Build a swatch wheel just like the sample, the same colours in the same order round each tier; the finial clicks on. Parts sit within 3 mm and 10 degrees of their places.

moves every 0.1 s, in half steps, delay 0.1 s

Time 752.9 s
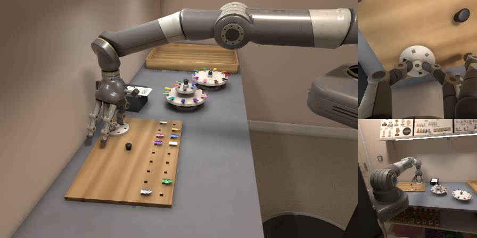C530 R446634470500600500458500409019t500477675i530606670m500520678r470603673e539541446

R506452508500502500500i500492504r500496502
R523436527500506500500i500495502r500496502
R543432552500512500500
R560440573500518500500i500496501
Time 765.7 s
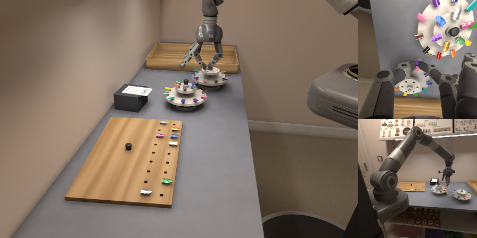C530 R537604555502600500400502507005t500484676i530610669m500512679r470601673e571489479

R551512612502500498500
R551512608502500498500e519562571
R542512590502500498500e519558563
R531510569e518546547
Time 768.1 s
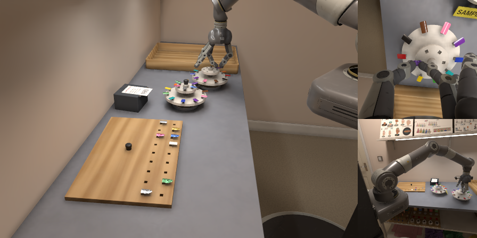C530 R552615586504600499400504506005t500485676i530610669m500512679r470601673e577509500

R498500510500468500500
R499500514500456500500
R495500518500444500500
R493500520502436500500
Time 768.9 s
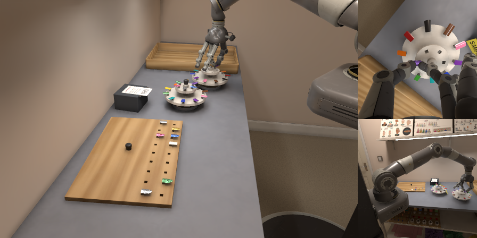C530 R550615593504600503425505434005t500484676i530610669m500512679r470601673e583513505

R490500508500464500500
R494500504502478500500t500505498
R498500502t500503498i500505496m500495497r500506497e494500496
R500498500500498500500t500499500i500509493m500501499r500516490
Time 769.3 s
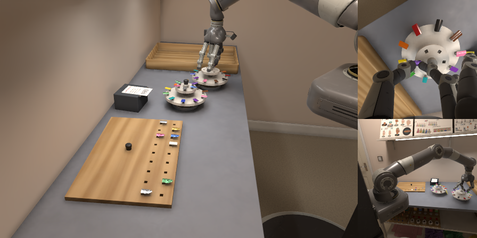C530 R548615595503600504444505418005t500485676i530610669m500512679r470601673e584514507

Rt500496500m500505500r500519487
Rt500495500i500508494m500506500r500517487
R500500500r500511492
Ri500505496m500502500
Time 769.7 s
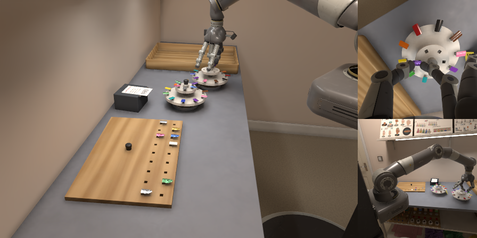C530 R548615595503600504444505417013t500481676i530616665m500517678r470621660e583515506

Ri500505496
Ri500505495
Ri500505495
Ri500505496
Ri500503497
Ri500505496
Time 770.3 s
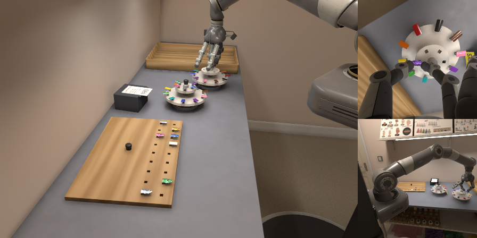C530 R548615595503600504444505417015t500480676i530622660m500518678r470625657e583515506

R500496500
R500476496
R495456486500504500500
R484452455498510502500
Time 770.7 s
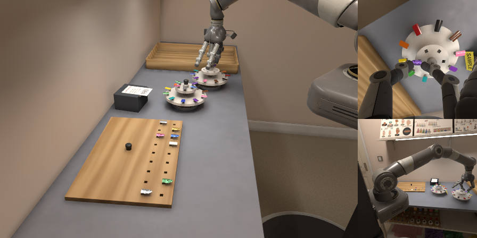C530 R548612594503600504443505418015t500480676i530625657m500518678r470625657e583511505

R472460423498516502500
R463480398498522500500
R458498384496526500500
R458512378496526502500e468444427
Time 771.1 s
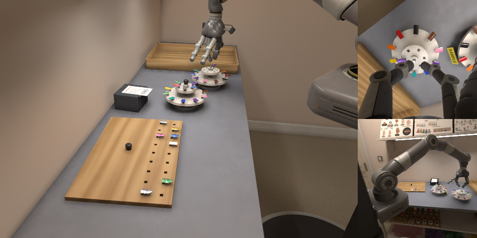C530 R541605576502600502432503427015t500480676i530625657m500518678r470625657e579494491

R458514380496526502500
R458514378496528502500
R458514380498526502500
R458516380498526502500
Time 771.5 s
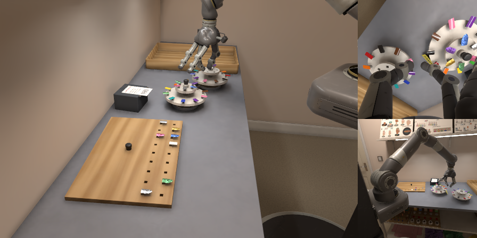C530 R532609548500600501418500443015t500480676i530625657m500518678r470625657e573484475

R458516380496526502500
R458516380496526502500e477480431
R458516380498526502500e476484427
R458518378498526502500e481488431
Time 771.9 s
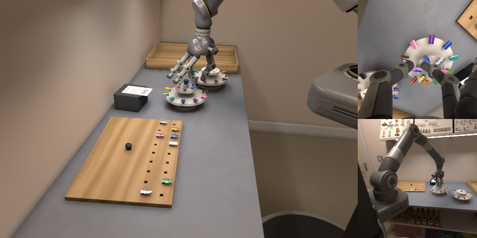C530 R523612525498600500409498458015t500480676i530625657m500518678r470625657e570480464

R458520380498526504500e483492433
R458524382498526504500e481496435
R458530382498526504500e479504435
R460534382498524502500e479510433
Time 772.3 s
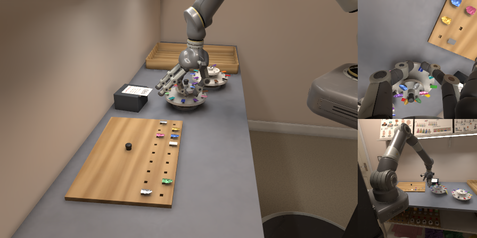C530 R512617495495600500402495480015t500480676i530625657m500518678r470625657e564478444

R460536384498524502500e479514433
R461536388498524504500e479518433
R463536396500522504500
R472530417500518504500
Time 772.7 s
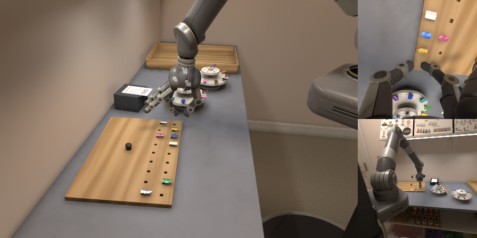C530 R504625469493600500400493500015t500480676i530625657m500518678r470625657e559482428

R481518445500512502500
R493508474
R498502492498502502500
hold
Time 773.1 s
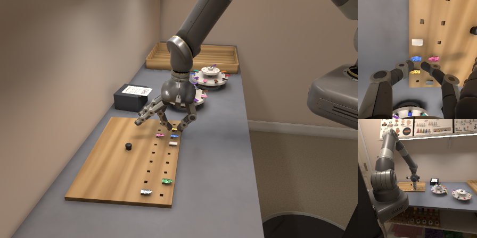C530 R500629459492600501401492507015t500480676i530625657m500518678r470625657e558484423

hold
R498510500
R498522500
R500524500
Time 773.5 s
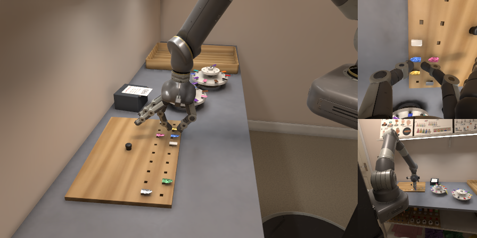C530 R500631459491600501401491508015t500480676i530625657m500518678r470625657e557485424

R500518500t500504500m500496500
R500510500t500505500m500495500
Rm500495500
R500502502t500505500m500495500
